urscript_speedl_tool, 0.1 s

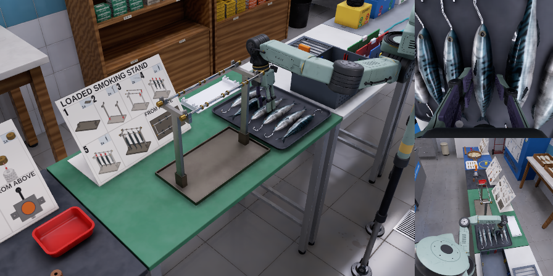R 207 919 1386, 15 98 -16, -68 21 70, 39. Base. Camera 947, -2 61 79, 100 2 0

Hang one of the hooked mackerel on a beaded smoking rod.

speedl(in_tool([0.002, -0.015, -0.061, 0.00, 0.00, 0.00]), a=5)
rq_move(183)
set_base([0.000, 0.000, 0.00])
